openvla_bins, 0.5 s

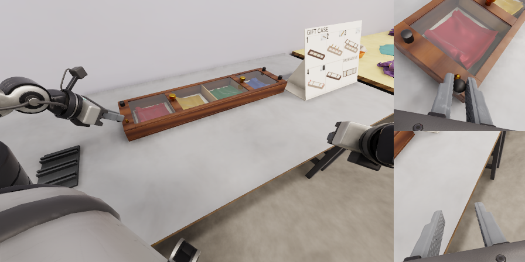R 354 23 369, 37 1 93, 87 35 -35, 42. L -257 -48 499, 40 11 91, 81 41 -41, 17. Base. Head 30 45. Camera 418, 0 -71 -71

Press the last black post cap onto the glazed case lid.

128 128 128 128 128 128 98 137 123 140 128 128 128 20 128 128 128 128 128
